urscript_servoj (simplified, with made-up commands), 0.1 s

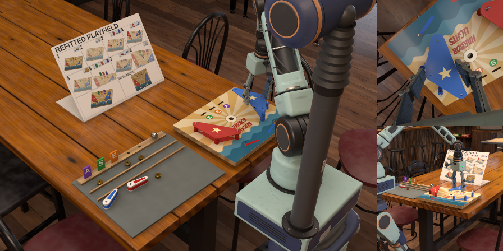R joints 29 43 -21 94 23 45 -40, 429 -367 111, 5 0 -100, 34 94 2, 73. Torso joints 365. Base. Camera -446 907 1154, 55 -57 -61, -72 -69 0
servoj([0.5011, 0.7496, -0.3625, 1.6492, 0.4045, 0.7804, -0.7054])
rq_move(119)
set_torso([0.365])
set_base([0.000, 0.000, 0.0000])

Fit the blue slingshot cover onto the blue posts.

servoj([0.5127, 0.7871, -0.3944, 1.6031, 0.4479, 0.8005, -0.6215])
rq_move(133)
set_base([0.000, 0.000, -0.0001])
